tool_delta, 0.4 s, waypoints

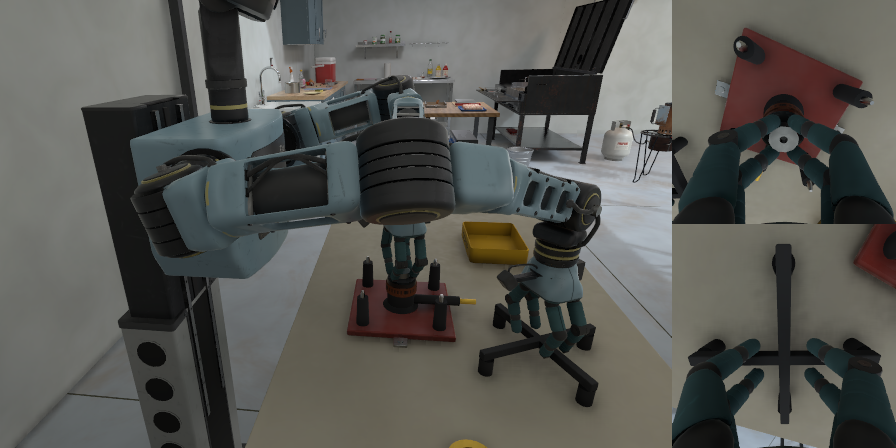R 314 426 564, 0 100 0, -29 0 96, 47, tips 19 -32 131, 19 31 131, -19 31 131, -19 -31 131. L 115 387 715, -1 100 0, -23 0 97, 7, tips 19 11 130, 19 -12 130, -19 -12 129, -19 11 130. Base. Camera 474, -1 38 93, 100 2 0

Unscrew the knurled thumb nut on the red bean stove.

R511506442500500500504t500499500i500503500m500503500r500497500 L500500499500499393493t500493497i500512494m500509496r500489495 B500500500
